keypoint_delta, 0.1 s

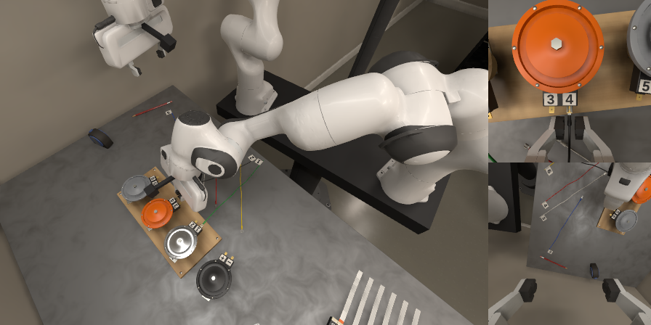R -257 374 556, 3 100 -7, -48 -4 -87, 80. L -205 649 302, -31 92 -24, -62 0 79, 12. Camera 706, -2 84 54, 100 2 0

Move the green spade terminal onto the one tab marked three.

R500500500 L500497499495500506504500495
